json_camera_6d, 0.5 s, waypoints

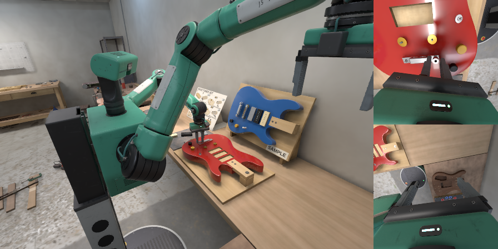R 278 -57 354, 6 91 41, 49 33 -80, 110. L 82 99 1115, 7 91 41, -97 16 -20, 23. Base. Camera 655, -6 -91 -41
{"right": {"position": [0.278, -0.057, 0.354], "rotation": [0.869, -0.252, 0.425, 0.491, 0.334, -0.805], "gripper": 0.110}, "left": {"position": [0.082, 0.099, 1.115], "rotation": [0.248, 0.387, -0.888, -0.967, 0.161, -0.200], "gripper": 0.023}, "base": [0.000, 0.000, 0.000]}

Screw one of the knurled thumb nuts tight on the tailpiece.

{"right": {"position": [0.278, -0.057, 0.354], "rotation": [0.869, -0.253, 0.425, 0.491, 0.333, -0.805], "gripper": 0.110}, "left": {"position": [0.081, 0.090, 1.111], "rotation": [0.248, 0.388, -0.888, -0.967, 0.159, -0.200], "gripper": 0.023}, "base": [0.000, 0.000, 0.000]}
